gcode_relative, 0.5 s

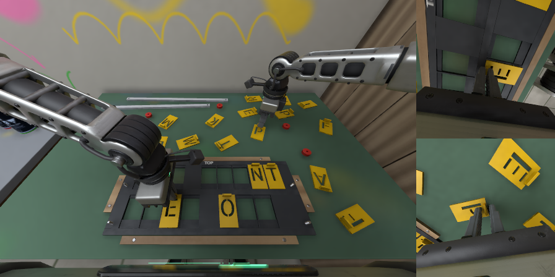R 512 -208 26, 0 0 -100, 92 -40 0, 17. L 241 95 25, -5 -7 -100, -100 0 5, 4. Base. Head 0 50. Camera 117 0 395, 65 0 -76, 0 -100 0

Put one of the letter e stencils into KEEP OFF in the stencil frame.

T1 G91 G1 X-0.1 Y-0.2 Z-5.9 A0.0 B0.0 C0.0 S0.0
T2 G91 G1 X-0.9 Y-1.1 Z-3.5 A3.7 B-2.4 C-0.2 S19.0
